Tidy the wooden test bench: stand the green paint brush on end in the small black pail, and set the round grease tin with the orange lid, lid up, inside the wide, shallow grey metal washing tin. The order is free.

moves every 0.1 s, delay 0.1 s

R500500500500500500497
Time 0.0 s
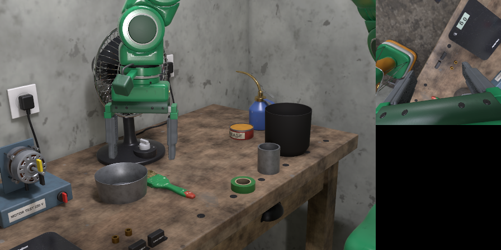C519 R476580434495600492400495505094e541490452

R501502504501499500500
R503504510503497501492
R505507519506494503500
R507510530510491504492
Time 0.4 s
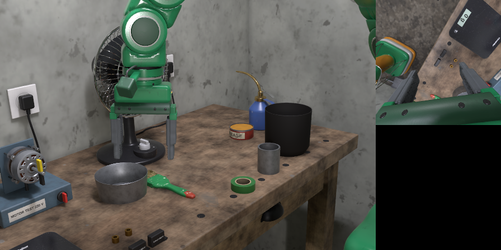C519 R477582437494600495400494502084e542490453

R509512538513489505500
R510514540514488505492
R509514541514488505500
R509515541514488505492
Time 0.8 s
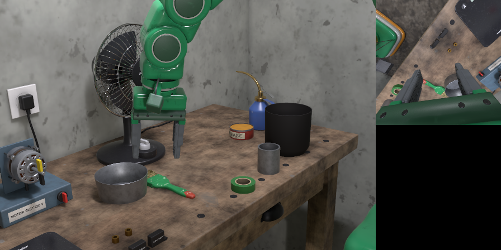C519 R481589455485598514403488481068e550490451

R509515541514488506500
R508516539514488506492
R507516540514488506500
R506518539514488505495e510513492
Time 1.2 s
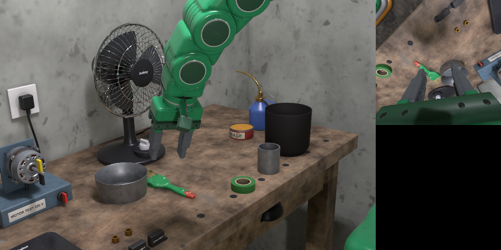C519 R485596473474592530409487461052e556493449

R506520538514488505500e507517490
R504520536514488506500e505521484
R503522537515488506500e502527479
R501522535514488506500e498534475
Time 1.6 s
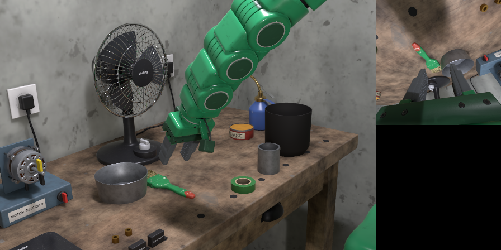C519 R487606489461581543419491442047e557503443

R501523532513488506500e495542471
R500524530513489505500
R499520523511491504500
R499514515507494503500
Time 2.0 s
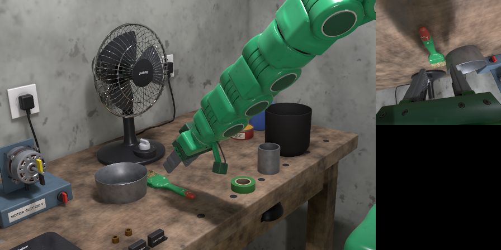C519 R488616502449570550430499429047e554522432

R498506508504496503500
hold
R500500500
hold
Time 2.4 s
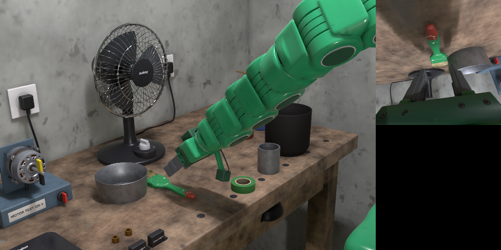C519 R487618504445567550432500426047e553528429

hold
R499503501
R497508502
R495514504500501500500
R494520506
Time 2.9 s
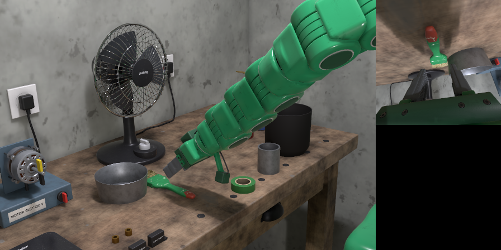C519 R487619504445567550432500426047e552530429

R493522507
R494519506
R495513503500500500500
R496509502
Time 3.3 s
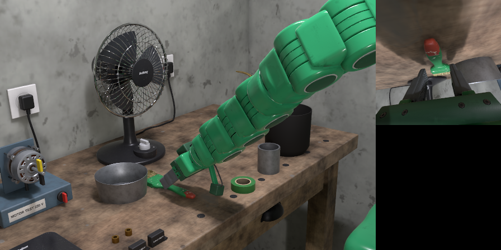C519 R484629507446567551431500427047e545540429

R498505501
hold
hold
R500500500500500500460
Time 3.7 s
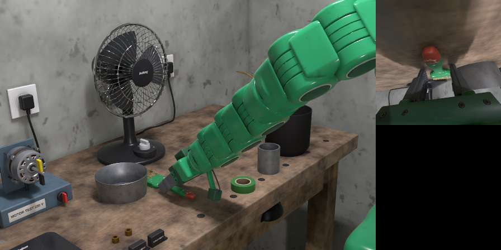C519 R483631507446567551431500427047e544542429

R500500500500500500460
R500500500500500500460
hold
hold
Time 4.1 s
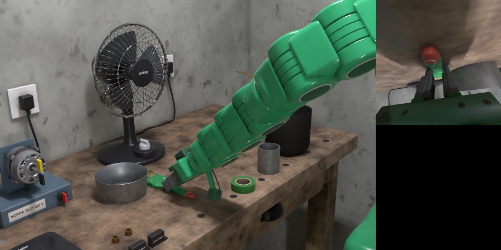C519 R483631507446567551431500427019e544542429

hold
R500498500
R501494499
R502487498
R503477497
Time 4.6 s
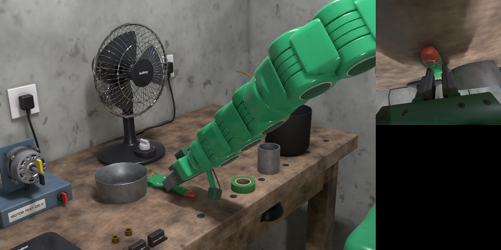C519 R483629507446567551431500427018e545538429

R504471496
R504475496
R503482498500500500500
R501492499
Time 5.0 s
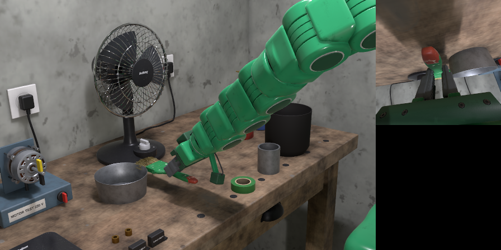C519 R485619506446567551431500427018e551527431

hold
R500499500
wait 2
R500499500
R503495502500499498500
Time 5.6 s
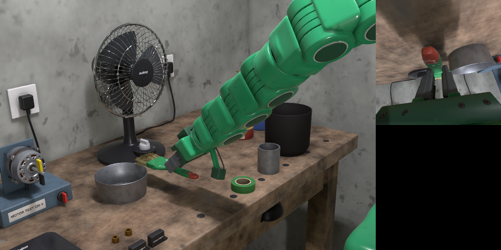C519 R485617506446567551431500427018e551526432

R507491505499498495500
R513486510498496493500
R518481513498494490500
R519479514498493489500
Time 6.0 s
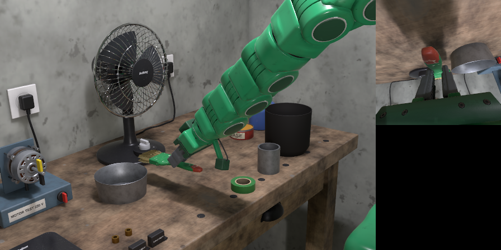C519 R488613508449571548434503425018e554517440

R519478515498493489500
R520479516498493488500
R523477518498493486500e528468562
R526473520497492485500e531473556
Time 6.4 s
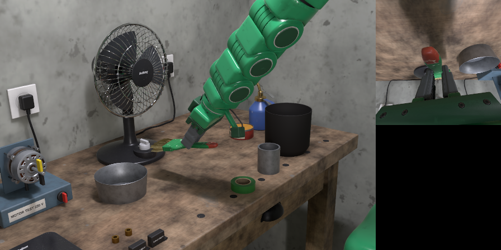C519 R499603515458582539445512417018e568495472

R528472521497491485500e531477551
R529474520497491485500e529484547
R529474521497491484500
R530475522497491483500
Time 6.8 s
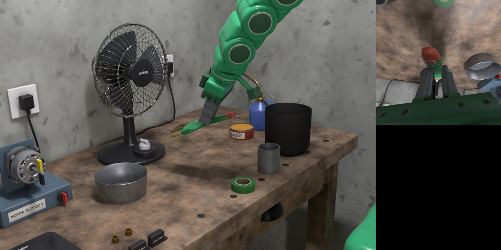C519 R510591523470590530459516410018e580488489

R531475523498491483500
R531475524498491484500
R531477524498492484500
R533478524498491483500
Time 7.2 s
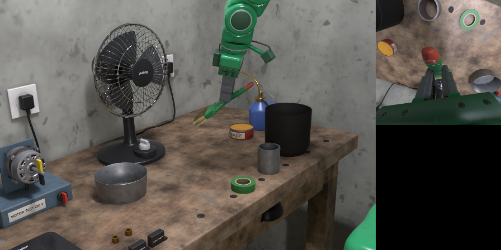C519 R525579533490597521478519404018e592485508

R534479525498491483500
R535481526498491483500
R536483527498491483500
R537487527498491483500e500502515
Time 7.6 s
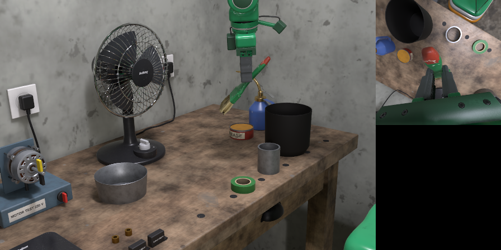C519 R541570544510598517496517402018e595484515

R537490527498491483500e498503513
R538493528497491483500e493497504
R538499528497491483500e486494497
R537504527498491484500e485497497
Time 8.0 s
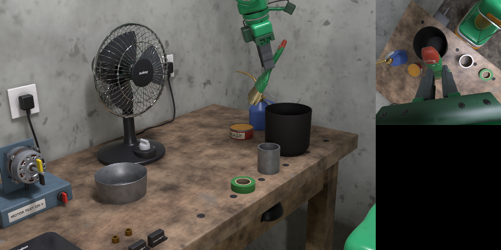C519 R558566556531594514512511401018e594483519

R535508525498491485500e486502500
R532511522497491486500e488506505
R523510516498493489500e491507506
R514507510499496493500
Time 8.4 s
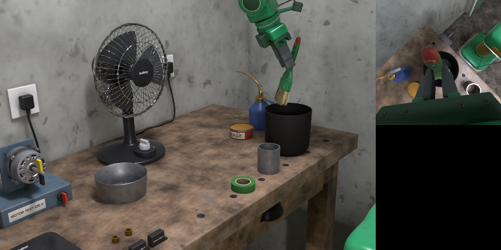C519 R573570566548587515527502404018e591485521

R507504505500498496500
hold
hold
hold
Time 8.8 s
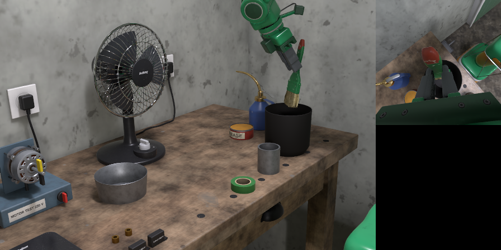C519 R575572567552584516529500404018e590486521

R502509501
R504520502
R506532502
R507540502
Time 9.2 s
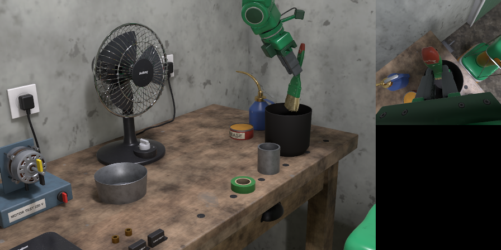C519 R576576568552584516529500404018e589488522

R506541501
R505537501
R505534501
R504530501
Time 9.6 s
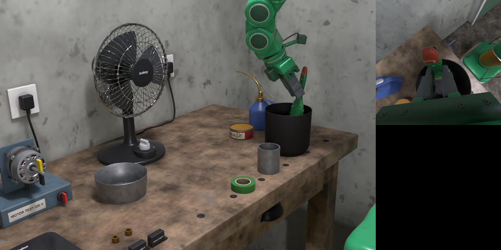C519 R579596569552584516529500404018e586497528

R504524501e498513510
R503519501
R502513501
R501508500500500500510
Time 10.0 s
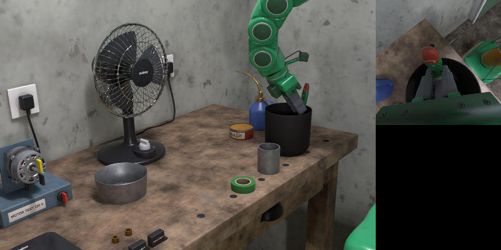C519 R581605569552584516529500404018e585501532

R500503500500500500509
R500500500
hold
hold
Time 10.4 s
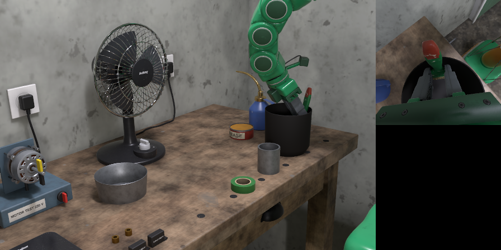C519 R581608569552584516529500404027e584502532

hold
R498496499
R495491498
R491482498
R487475497500499500508
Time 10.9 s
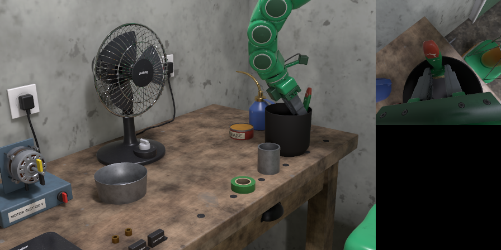C519 R579605569552584516529500404027e584500530

R480472499500497500500
R474471503499496500520
R466476511499493500500
R461484517500490500519
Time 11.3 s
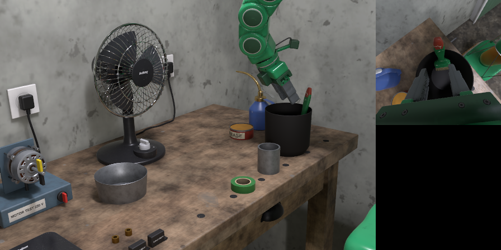C519 R571593569550585517533500405050e582496527

R459493523500489501500
R459503527500488501519
R462513530500488501500
R466523530500487501511
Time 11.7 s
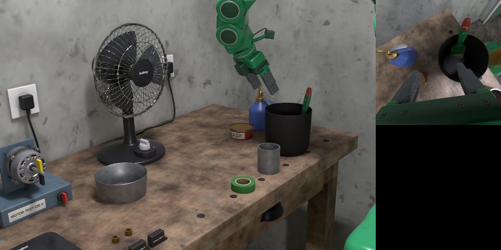C519 R552590581546585525549499413085e566500531

R473531530500487502500
R479538528500487502500
R486540524500487502500
R490540519500488502500
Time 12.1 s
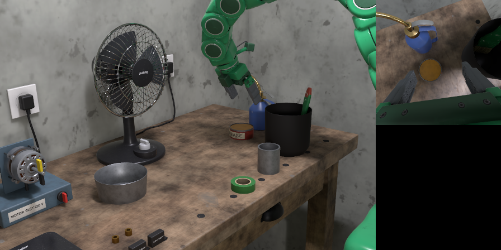C519 R542602592541586531562499422094e559507536

R495531513500491501500e500518512
R499519508501494501500
R500508504
R500502502500499501500
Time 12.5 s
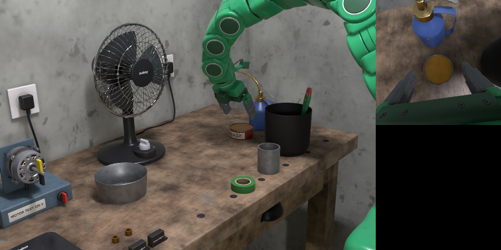C519 R540615599535586536572499431094e558516541

hold
hold
R501508501
R502517503
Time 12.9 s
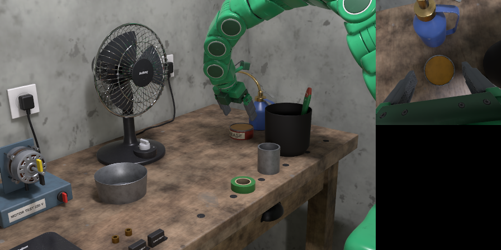C519 R540616599535587536573500431094e558516542

R504524504
R505527504
R504521503
R501512502500500501500
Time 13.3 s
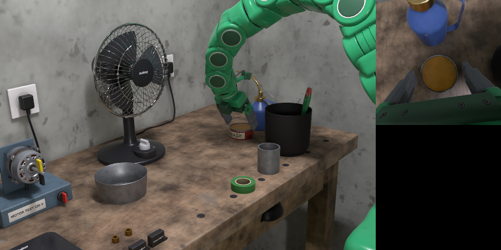C519 R541626601535586536572499431094e556522545

R501505502
R501501501
hold
R500499500500500500460
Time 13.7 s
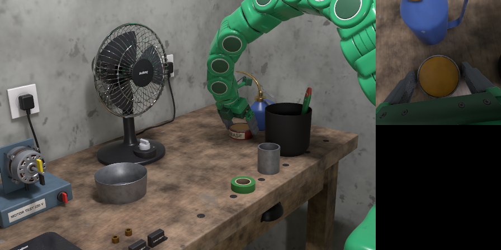C519 R542629601534587536572500431094e556523546

R500500500500500500460
R500500500500500500460
R500500500500500500460
R500499500500500500490
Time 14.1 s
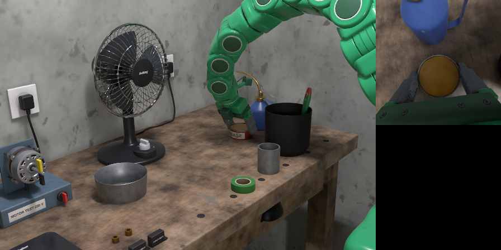C519 R542629601534587536572500431080e556523546

R500494500500500500490
R500487500500500500490
R500478500
R500472500
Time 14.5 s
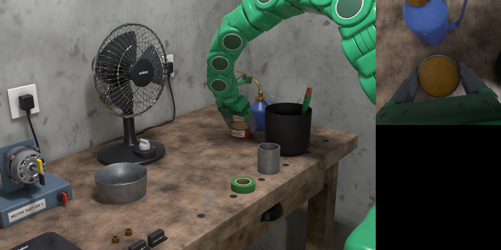C519 R542625601534587536572500431080e558520545

R499475500
R499482500
R500490500
R501496500
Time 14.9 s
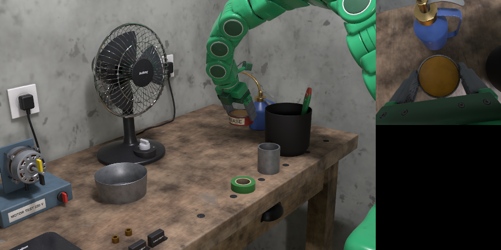C519 R542615601534587536572500431080e560515543

hold
R500499500
R499499499
R495498494500499500500
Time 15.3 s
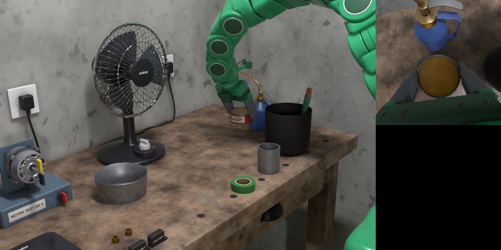C519 R542615601534587536572500431080e560515543

R490496488500498500500
R482494479500497500500
R474493471500496500500
R469492465500494500500
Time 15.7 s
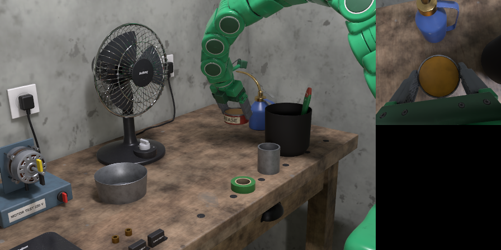C519 R533613593533587538576500434080e555513536

R467491463500494500500e484494473
R467492462500494500500
R466492461500494500500
R466492462499494500500
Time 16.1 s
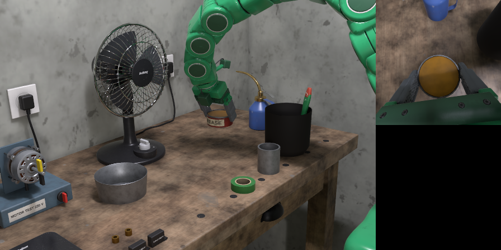C519 R518609576529586541581500442080e546510523

R467493462499494500500
R467493462500494500500
R467492462500494500500
R466492462500494500500
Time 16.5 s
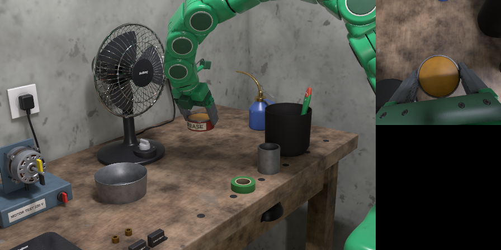C519 R505606562526586543586500449080e539509513

R466492462500494500500
R466493462500494500500
R466495462500494501500
R466496462500494501500
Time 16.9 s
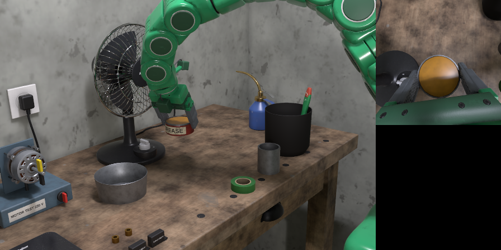C519 R487603543521586546591500458080e528509496

R467497463500494500500
R467499462500494500500
R467501461500494500500
R466503462500494501500
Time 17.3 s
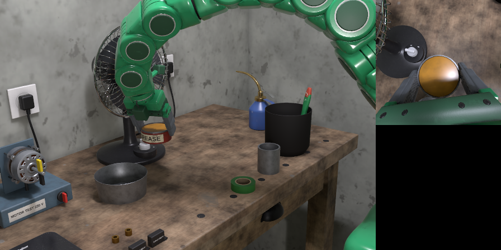C519 R472602527518586547594499466080e518512482

R467507464500494501500
R470513466500494500500
R472514469500494500500
R481511478500496501500
